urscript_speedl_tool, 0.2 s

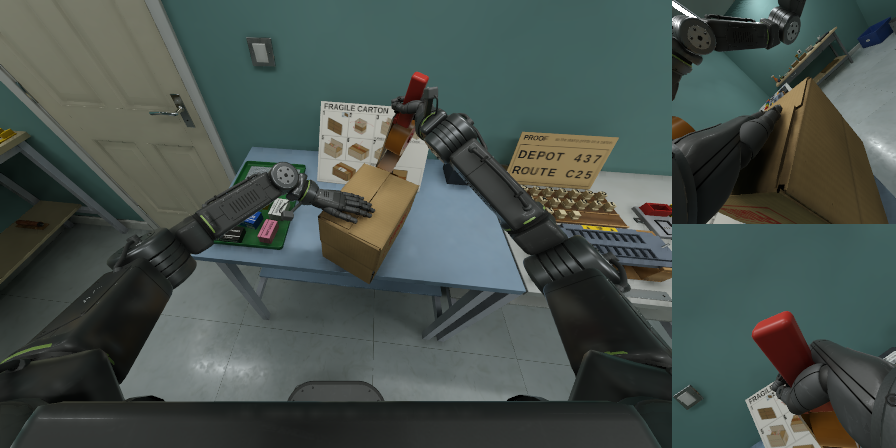R 144 274 584, -73 23 64, 65 -6 76, 0, tips 10 36 101, 17 37 102, 2 39 102, -10 46 101, -25 59 92. L 17 514 406, 32 95 -1, -95 32 6, 25, tips 47 -87 62, 22 -120 82, 4 -129 85, -15 -121 82, -33 -104 71. Base. Head 0 52. Camera 1529, 0 79 61, 100 0 0

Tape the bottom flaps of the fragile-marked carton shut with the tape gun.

speedl(in_tool([-0.022, -0.002, -0.051, 0.00, 0.00, 0.00]), a=5) # right
rq_move(255) # right
set_thumb([0.000, 0.000, 0.000]) # right
set_index([0.000, -0.005, 0.000]) # right
set_middle([0.000, 0.000, 0.000]) # right
set_ring([-0.001, -0.007, 0.000]) # right
set_little([0.000, 0.000, 0.000]) # right
speedl(in_tool([0.000, 0.000, 0.000, 0.00, 0.00, 0.00]), a=5) # left
rq_move(223) # left
set_thumb([0.000, 0.000, 0.000]) # left
set_index([0.000, 0.000, 0.000]) # left
set_middle([0.000, 0.000, 0.000]) # left
set_ring([-0.003, -0.005, 0.000]) # left
set_little([0.000, 0.000, 0.000]) # left
set_base([0.000, 0.000, 0.00])
set_head([0.00, 0.00])
